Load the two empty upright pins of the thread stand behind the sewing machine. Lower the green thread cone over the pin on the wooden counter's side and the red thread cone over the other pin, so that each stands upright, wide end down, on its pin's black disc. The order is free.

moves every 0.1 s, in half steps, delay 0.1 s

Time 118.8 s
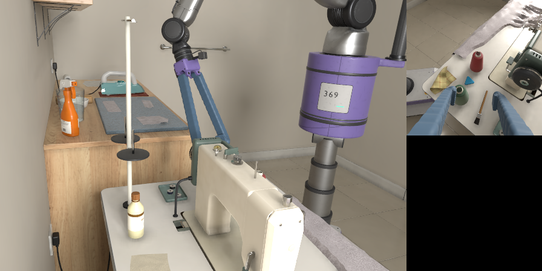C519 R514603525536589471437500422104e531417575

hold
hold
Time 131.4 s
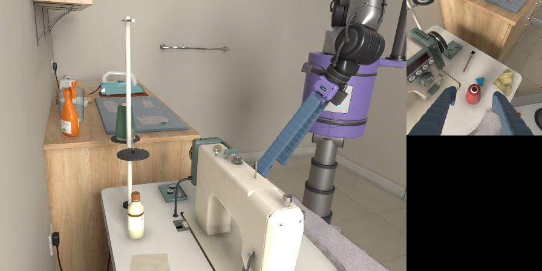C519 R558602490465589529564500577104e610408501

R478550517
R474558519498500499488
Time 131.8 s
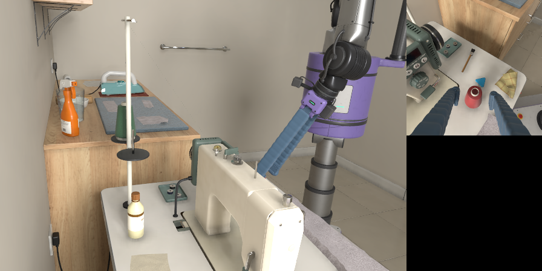C519 R553614493466589530564499577084e605417498

R483544517499498502500
R489528512499498502460
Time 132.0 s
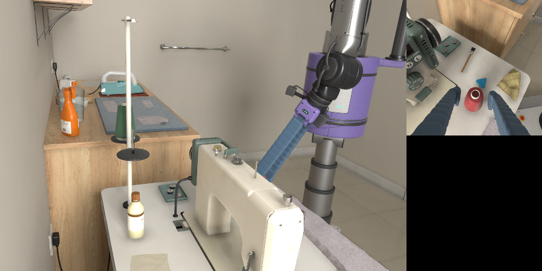C519 R550620495465589530564499577079e601422497

R494510505497500500460
R498498503497500500460
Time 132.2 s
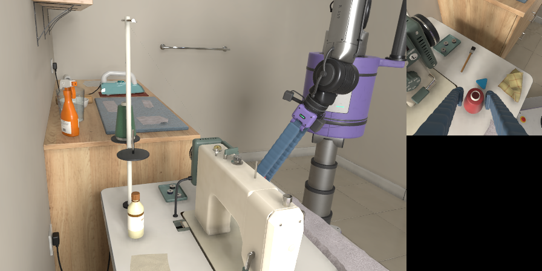C519 R549623496465589530564499577052e600425496

R500494503500500500490
R500496503500500500490
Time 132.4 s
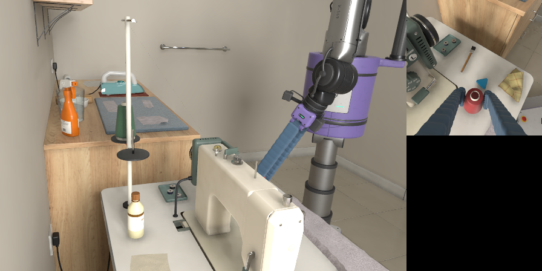C519 R549623496465589529564500577052e599425496

R500496500500500500490
hold
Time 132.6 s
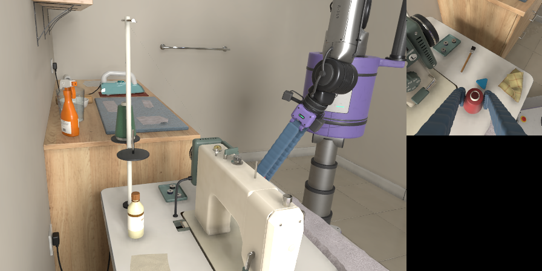C519 R549623496465589529564500577052e599425496

hold
hold
R500474503
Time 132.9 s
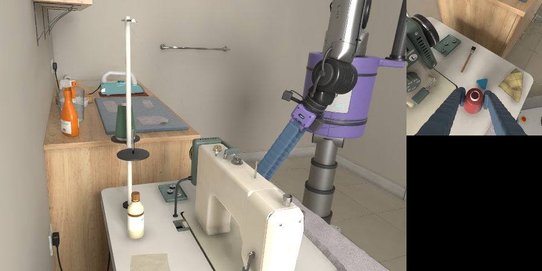C519 R549623496465589529564500577052e599425496

R500448503
R499418504
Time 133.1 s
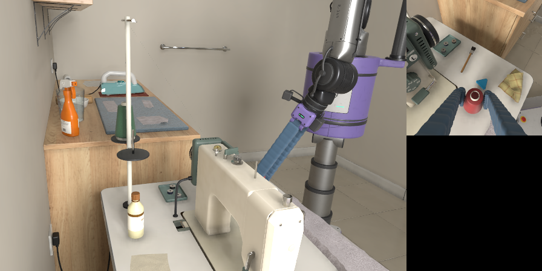C519 R549621496465589529564500577052e600424497

R494402505500500500500
R484394508
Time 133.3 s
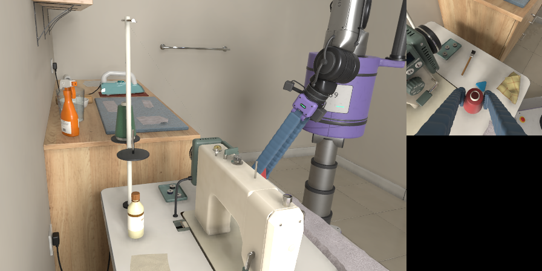C519 R549613496465589528563501577052e601416500

R473394513503498500500
R464396516
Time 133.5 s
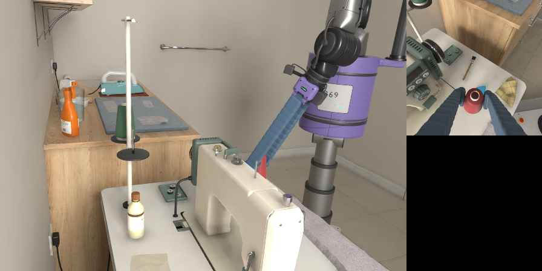C519 R547602497465589527563501578052e601406505

R460396515
R460396515502498501500
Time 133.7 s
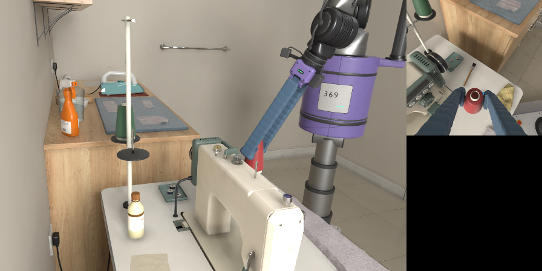C519 R544591498465590527562501578052e601398512

R458396514
R453398513503498502500
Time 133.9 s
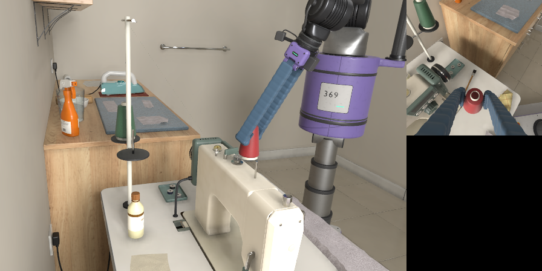C519 R539580500465590527561500579052e600390518

R445404508503496502500
R432414498
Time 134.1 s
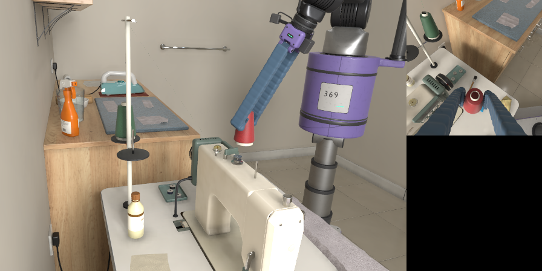C519 R534569501464590527561501579052e600383525

R424422490502498501500
R415436478502496501500
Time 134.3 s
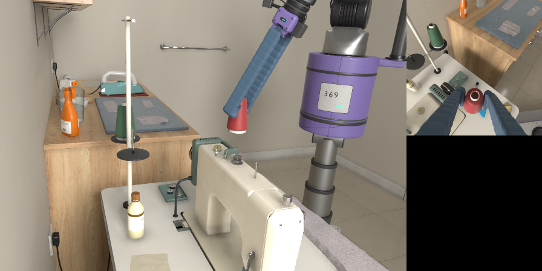C519 R527560501464589527560500580052e599379530

R407450468
R404468463499496504500
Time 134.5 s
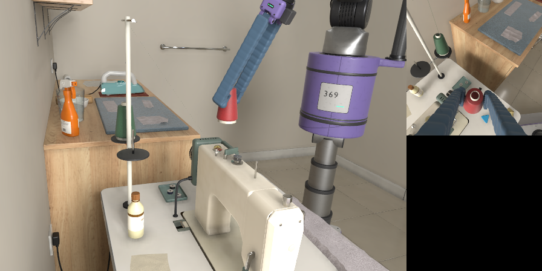C519 R518553499465590527559499581052e596378533

R400480458499494504500
R400490453
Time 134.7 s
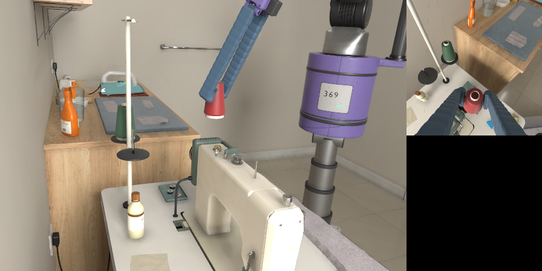C519 R507550495465590527558498581052e591382532

R402496452498496506500
R401500449498496506500
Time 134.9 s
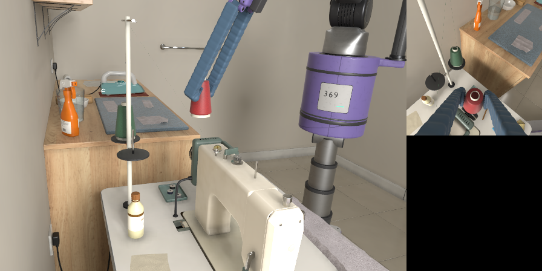C519 R497549490465590527557498582052e586387530

R400500451498494506500
R400498451497494505500
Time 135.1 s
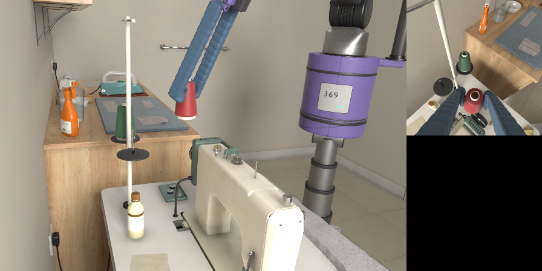C519 R486549484464590527557498582052e580394527

R400500451497494505500
R404498451
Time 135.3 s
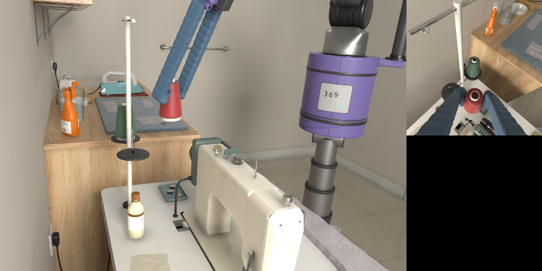C519 R475549479464590526555498583052e575403525

R412500454498496506500
R430500464
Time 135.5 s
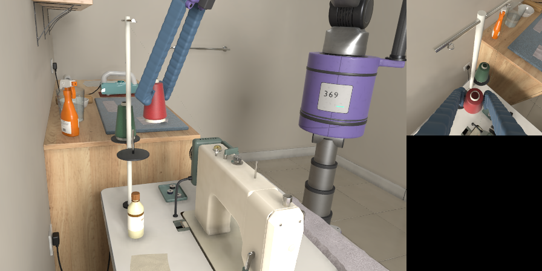C519 R465549473464590525555498584052e569413522

R452498478498496506500
R475494490
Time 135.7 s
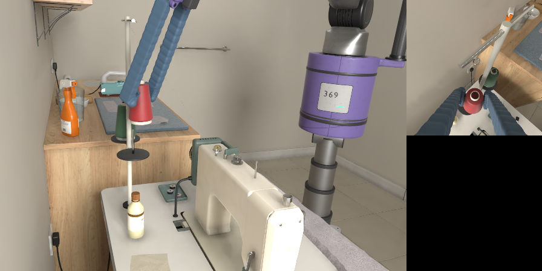C519 R457550469464590525554498584052e565422520

hold
hold
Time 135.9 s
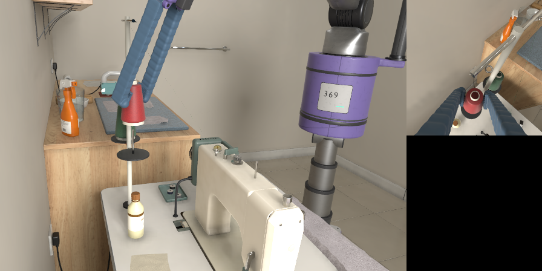C519 R454550468462589524553499585052e564425520

hold
R502516501
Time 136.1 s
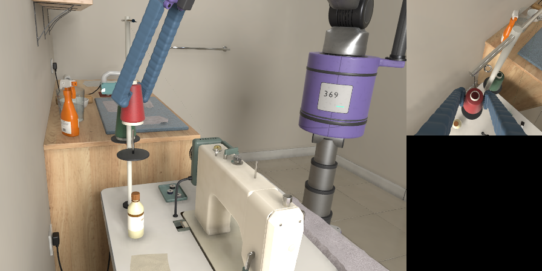C519 R454550468461589524553500585052e564423520

R500538503
R499556502
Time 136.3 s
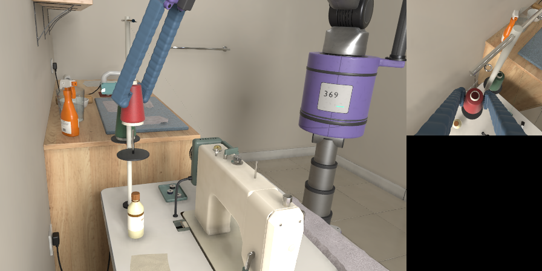C519 R454551468462589524553500585052e564424520

R502560501
R502560501
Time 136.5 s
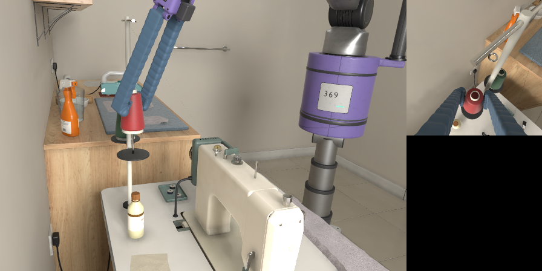C519 R454558468462589524553499585052e563428519

R502556501
R500546503
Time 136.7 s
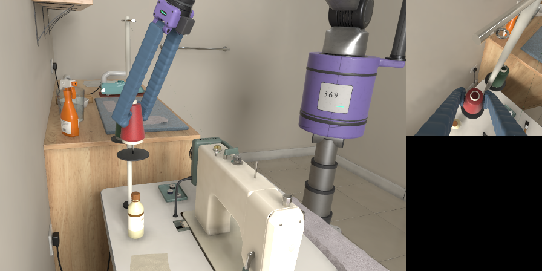C519 R454565468462589525553500585052e562431517

R502528501
R503512502
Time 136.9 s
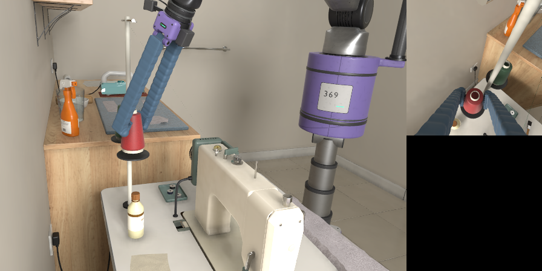C519 R454570468462589524553500585052e562434517

hold
hold
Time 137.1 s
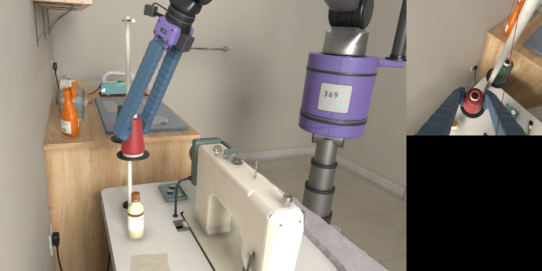C519 R454572468461589524553500585052e561435517

R500498503500500500516
hold
